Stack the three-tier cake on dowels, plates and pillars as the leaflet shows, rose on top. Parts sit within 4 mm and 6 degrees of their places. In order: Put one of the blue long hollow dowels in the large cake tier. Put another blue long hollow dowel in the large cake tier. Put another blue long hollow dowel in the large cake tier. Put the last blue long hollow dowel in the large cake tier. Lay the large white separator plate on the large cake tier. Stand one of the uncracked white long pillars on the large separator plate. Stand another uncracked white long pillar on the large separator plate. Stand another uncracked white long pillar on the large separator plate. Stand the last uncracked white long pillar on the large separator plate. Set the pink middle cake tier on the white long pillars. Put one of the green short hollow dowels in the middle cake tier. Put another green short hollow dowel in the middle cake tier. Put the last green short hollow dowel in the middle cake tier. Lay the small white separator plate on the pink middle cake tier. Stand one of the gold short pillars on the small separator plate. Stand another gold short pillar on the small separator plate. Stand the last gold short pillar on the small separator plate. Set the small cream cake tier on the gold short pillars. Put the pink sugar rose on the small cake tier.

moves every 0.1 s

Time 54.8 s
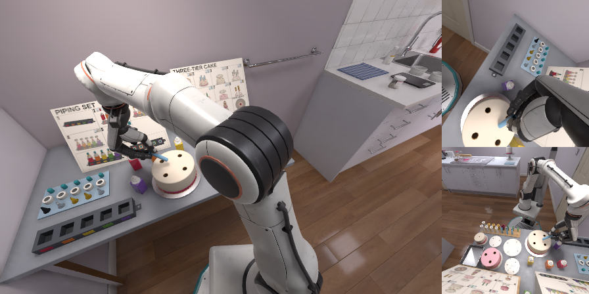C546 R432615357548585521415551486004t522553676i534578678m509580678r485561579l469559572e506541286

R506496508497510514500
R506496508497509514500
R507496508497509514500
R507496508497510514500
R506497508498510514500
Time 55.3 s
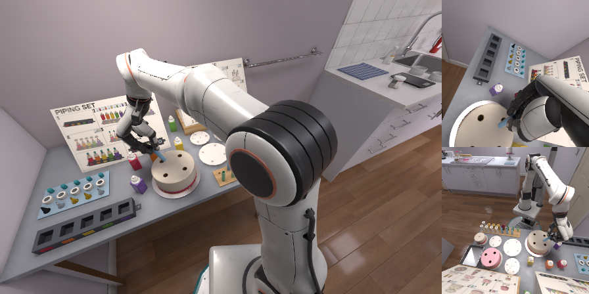C546 R433614360529595509405530499004t522553676i534578678m509580678r485561579l469559572e515537284

R506497507498510514500t498511496
R507497507497510514500
R507497507497509514500
R506497506498509513500
R505498505498508510500
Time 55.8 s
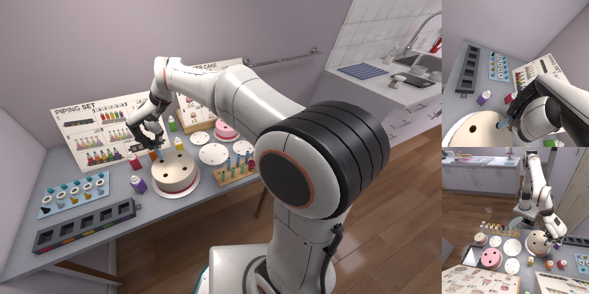C546 R435612365503600501402503517004t521553676i534577678m509580678r485561579l469559572e523534279

R504498503499505507500t499509498i499496499m500494498
Rt498507498i499497499m500495498
R502499500
Rt499508498
hold
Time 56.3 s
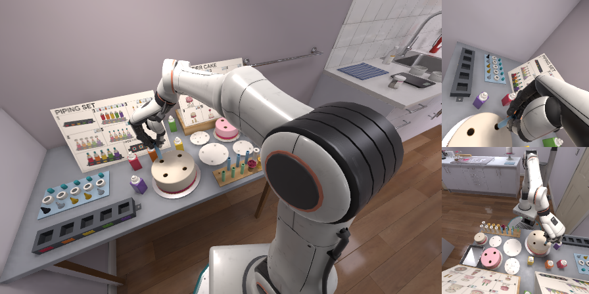C546 R435612365499600500402499520004t521553676i533578678m509580678r485561579l469559572e525534278

R501500499500500501500
R502502498501500502500
R503505498501500502500
R502507499
R501510500
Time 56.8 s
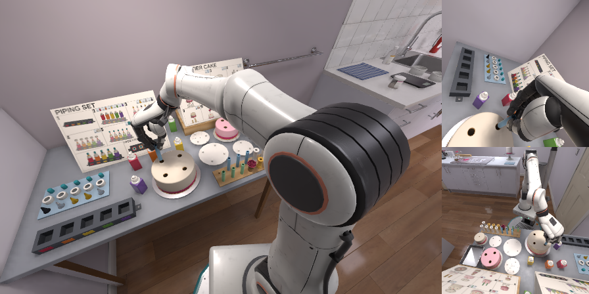C546 R435615365497600501402497520004t521553677i533578678m509580678r485561579l469559572e525534277

R501514499
R502520499
R502528499
R501532499
R501530499
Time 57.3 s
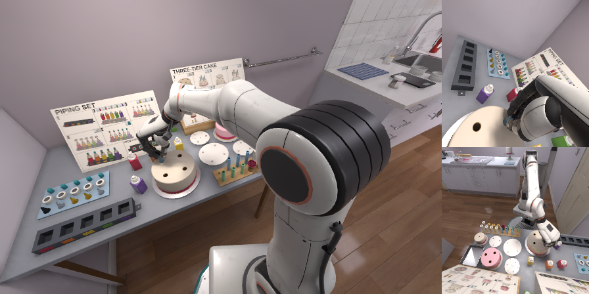C546 R435629365497600501402497520004t521553677i533578678m509580678r485561579l469559572e524535280

R501521500t500509497i499496499m500494497
R502509499t500511497i499495499
Rt500512496i499495498
Rt499508498i499496499m500495498
hold
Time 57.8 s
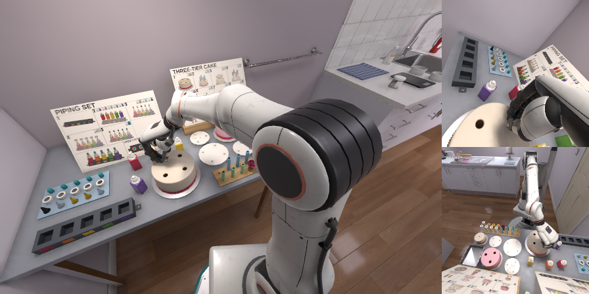C546 R436633365497600501402497520004t521553677i533578678m509580678r485561579l469559572e523535281

hold
Rt499508497
R500499499
hold
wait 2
Rt500504499i500498499m500497499
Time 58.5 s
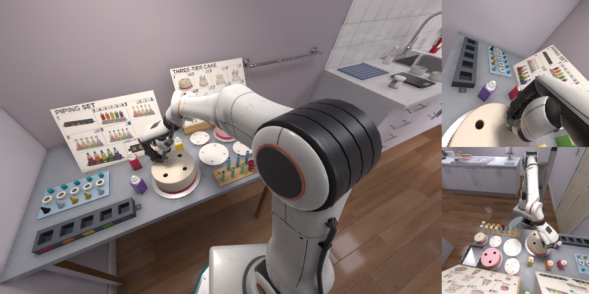C546 R435633365497600501402497520004t521553676i533578679m509580678r485561579l469559572e523535281

Rt500500501i500500501m500499500
Rt500499500i500501500m500501500
Rt500499500i500502500m500502500
Rt500498499i500503499m500503499
Rt500497500i500503500m500503500
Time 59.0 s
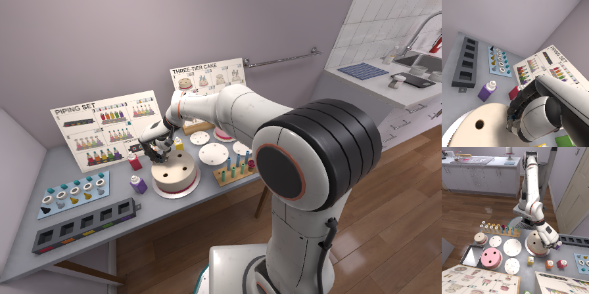C546 R435633365497600501402497520009t521551677i534580679m509582678r485561579l469559572e523535281

Rt500492500i499511500m500509500r500498505l501498504
Rt500489500i500513500m500511500
Rt500492500r500497510l501497508
Rl500499505
Rr500500505
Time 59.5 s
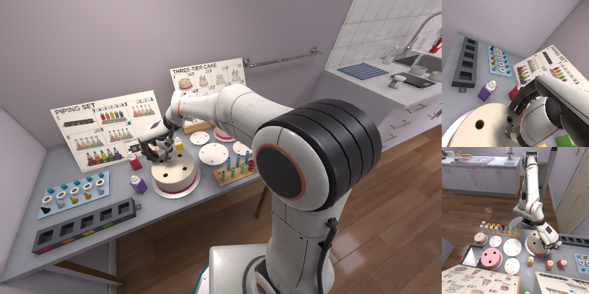C546 R435633365497600501402497520032t521540677i534593678m509593678r485558587l469556578e523535281

Rr500500503l501500502
R505495500r500500503l501500502
R511489500l501500502
R523487501500501500500r500500502l500500503
R538491502
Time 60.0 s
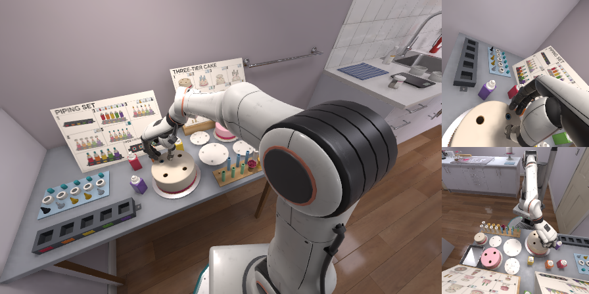C546 R440630365497600501402497521033t521540677i534594679m509594678r486558593l469556583e525534279

R548496503500501500500
R550500503499502499500l501499501
R550501504
R550501504499501498500
R551501504500501498500
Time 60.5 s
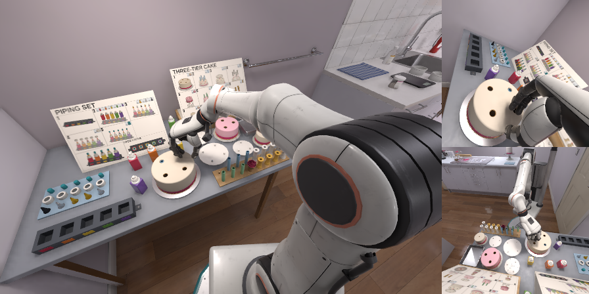C546 R466630367497600501403497523033t521540677i534594678m509594678r486558594l470555585e532532272

R551502503500502498500
R550502503
R550501504499501498500
R550501504499501498500
R550502503499502498500
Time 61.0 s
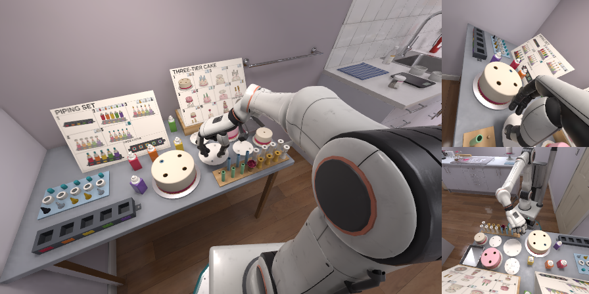C546 R493631369498600502403497526033t521540677i534594678m509594678r486558594l470555585e535532268

R545502503
R535501502
R522501502499500498500
R510500501
hold
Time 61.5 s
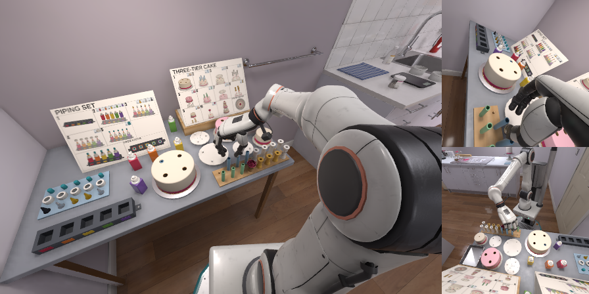C546 R509631370499600501404498527033t521540677i534594678m509594678r486558594l470555585e536532269

hold
hold
hold
R500507499t500503500i500496500m499497500
R500514499500501499500t500505500i500493500m499495500
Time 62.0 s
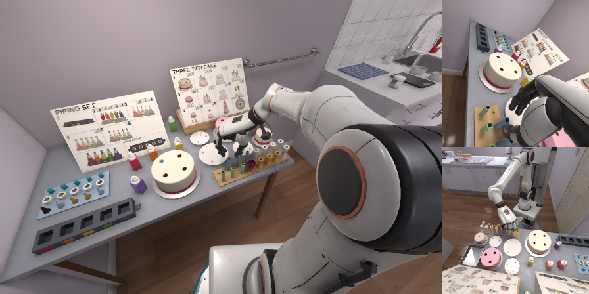C546 R509632370500600501404499527032t521540677i534593679m509594678r486558594l470555585e536532270

R500519499m500495500
R500518499500500500500t500504500i500493499m500495500
R500512499t500504500m500495500
R500505499t500504500m500495500
Rt500502500m500499500
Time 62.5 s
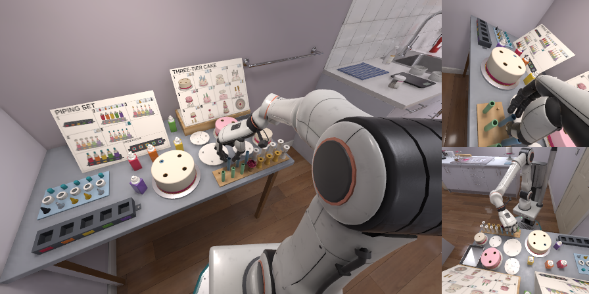C546 R508640370500600500404500528016t521547677i534584678m509585678r486558594l470555585e536532272

R501500500t501505499i499497500m500498499r500500498l500501498
Rt500504500i500497500m500496500r500499500l501500500
Rt500504500i500496500r500500501
Rt500503500i500496500m500496500l500500501
Rt500499500i500496500m500501500
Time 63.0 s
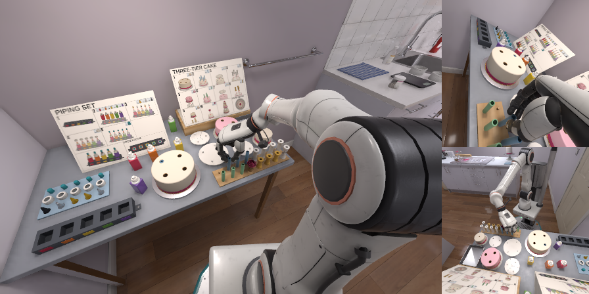C546 R508640370500600501404500528008t522551677i534580678m509582678r486557594l470555585e536532273

Ri500496500
Rt500503499i500500499m500498499
Rt500508498i499498499m500495499r500500497l501500498
Rr500500496l501501496
Rt500508498i499497499m500496498r500500496
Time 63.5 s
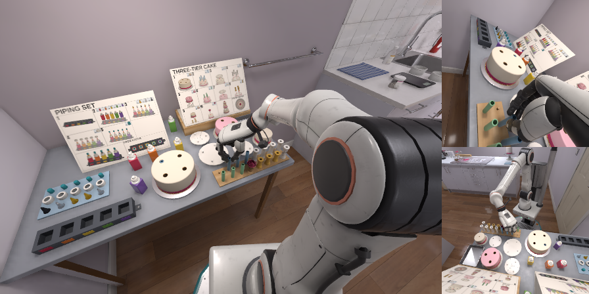C546 R509640370500600501404500528006t522552676i533578678m509581678r486557593l470556584e536532273

Ri499496499m500496498r500500496l501501496
Rt500508498m500495498r500500496l501501497
Rr500501496l501501497
Rr500501496l500501497
Rt500509498r500501496l500501497
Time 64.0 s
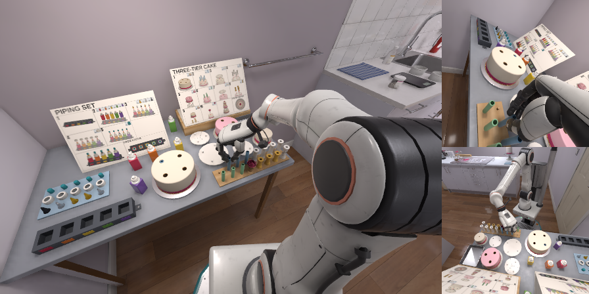C546 R508640370500600501404500528005t522553676i533578678m509581678r486558586l470558577e536532273

R500498499t500509497r500501496l500501497
R500495499r500501496l500501497
R500487499t500509497i499496498m499494497l500501497
R497479500r499501497
R483473501r499502498
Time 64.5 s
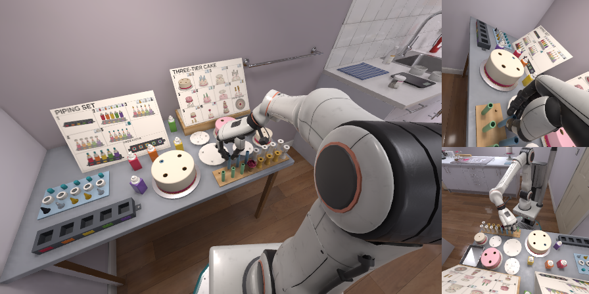C546 R508635370500600501404500528005t522553676i533578677m509580678r486559581l469559573e536532270

R467471502t500510497
R457474501i499495499r500502499
R455478501t500511497
R454479502
R453479502t499511497
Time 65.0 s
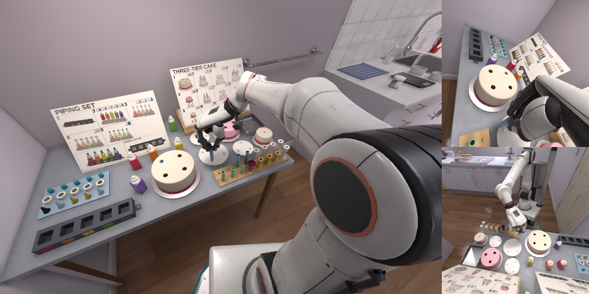C546 R486622371501600500404501528004t522553676i533578678m509580678r486561579l469560572e534532269

R453479502
R453479502
R453481502
R456485502
R464494501
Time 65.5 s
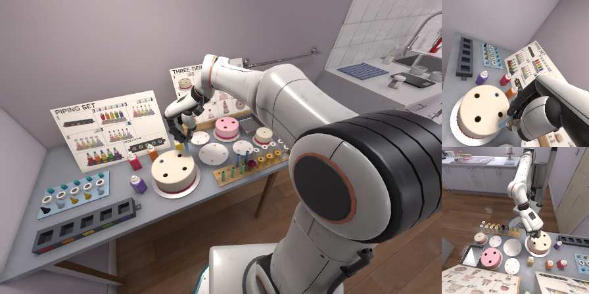C546 R460612373501600500404501528004t522553676i533578678m509580678r486561579l469560572e531533274

R476503501
R488504501
hold
hold
R502500499
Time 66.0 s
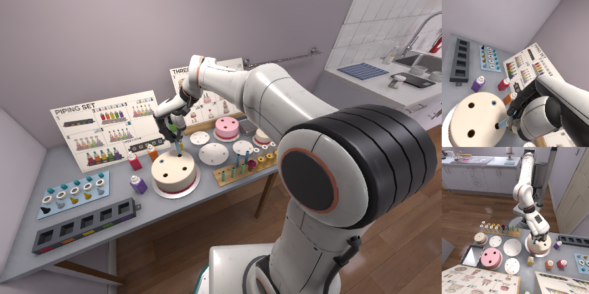C546 R453612373501600500404501528004t522553676i533578678m509580678r486561579l469560572e529533276

hold
hold
R502501499500500502500
R502503499500500503500
R502506499
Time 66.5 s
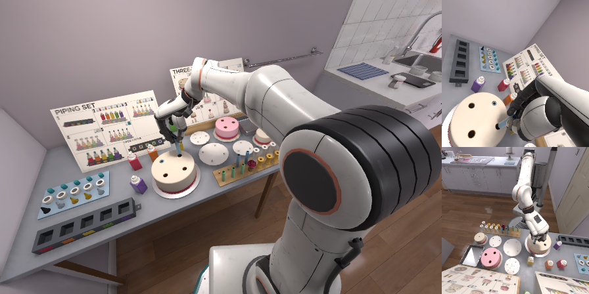C546 R454614373498600500404498528004t522553676i533578678m509580678r486561579l469560572e529533276

R501509499
R501513499
R500516499
R501524500
R501531499
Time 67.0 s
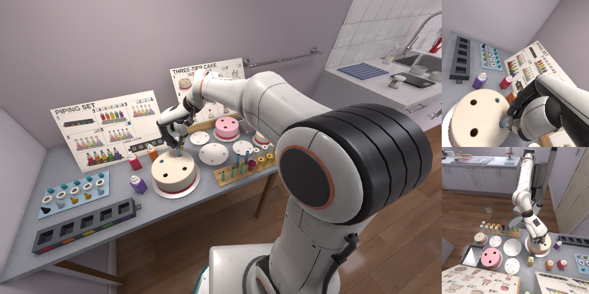C546 R453622373498600500404498528004t522553676i533578678m509580678r486561579l469560572e528534278

R501531499
R501527499
R501516499
Rt498510497
hold
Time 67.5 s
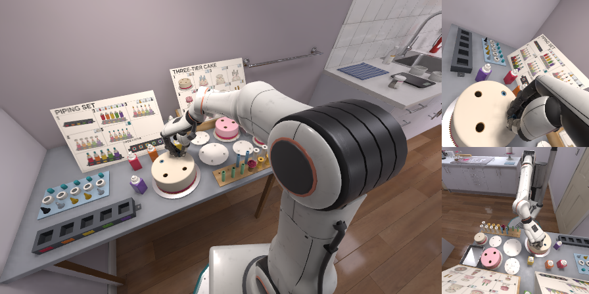C546 R453634373498600500404498528004t521553676i533578678m509580678r486561579l469560572e527534281

R501498499500500500500
hold
R501499500t499508497i500497498m500495498
Rt500503499i500499499m500498499
Rt500499500i500501500m500501500
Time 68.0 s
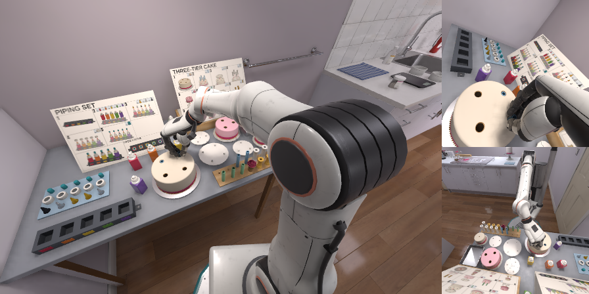C546 R453634373498600500404498528005t521553676i533577677m509581678r486561579l469560572e527534281

Rt500499500i500502501m500501500
Rt500498500i500502501m500502500
Rt500498500i500503500m500502500
Rt500494500i500507500m500506500r500499502l500499502
Rt500490500i500512500m500511500l500500504
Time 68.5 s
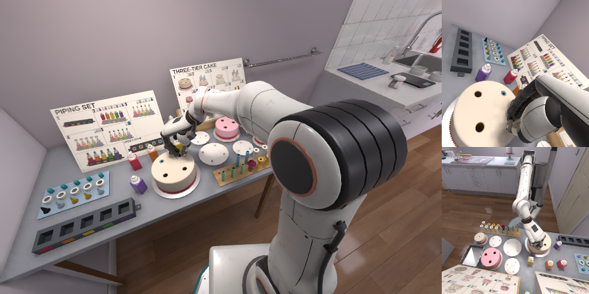C546 R453634373498600500404498528012t521549677i533582678m509584678r486561580l469559573e527534281

Rt500490500i500512500r500497508l500498505
Rr500498505l501497508
Rr500496506
Rr500497505l501500504
R502498499l501500502
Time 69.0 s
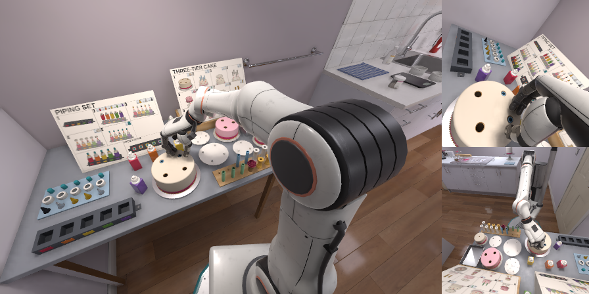C546 R453634373498600500404498528033t521540677i533594678m509594678r486557588l469556581e527534281

R509492499r500500503l501500502
R518487500r500501502
R533488501r500501502l500499502
R546494501r500501502
R552499502r500501502
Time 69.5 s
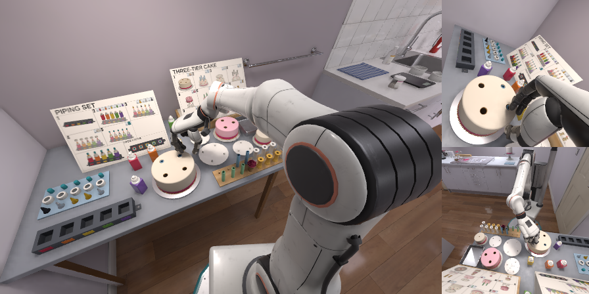C546 R466630374497600501404497528033t521539677i533594678m509594678r486556593l469555585e531533276

R553501501l501500500
R552501501499500498500
R552501502
R552502502
R553502501
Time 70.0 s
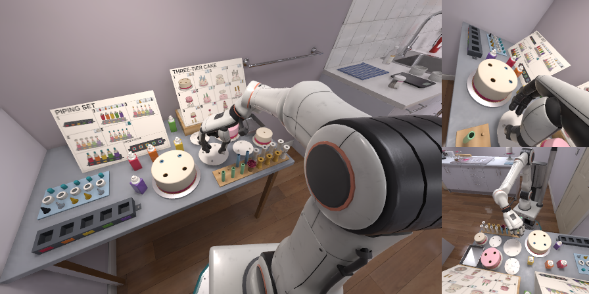C546 R494630375497600501404497528033t521539677i533594678m509594678r486557594l470555585e535533273

R553502501
R551502502
R541501502
R531501501499500497500
R517501500
